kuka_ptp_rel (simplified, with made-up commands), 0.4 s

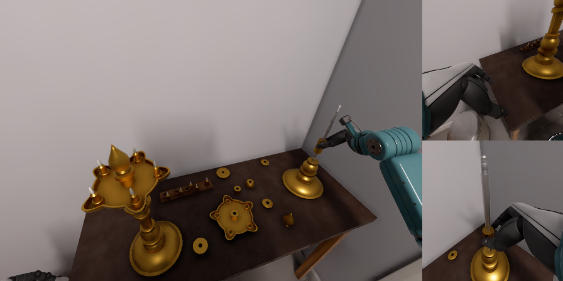R joints 6 43 29 112 29 -73 74, 497 -543 221, 60 25 -76, 38 -93 0, 11, tips 16 27 124, 15 61 125, 7 45 63. L joints -23 41 18 125 65 -55 13, 363 305 82, -1 -49 -87, -100 2 0, 48, tips 15 -4 125, 15 -90 126, 6 -44 74. Torso joints 280. Base. Head -18 38. Camera 161 -27 608, 75 -24 -62, -31 -95 0

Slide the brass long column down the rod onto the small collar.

R: PTP_REL {A1 -2.00, A2 -3.22, A3 -0.95, A4 -2.39, A5 -2.33, A6 5.32, A7 -1.25}
R: GRIP(0.0)
L: GRIP(47.8)
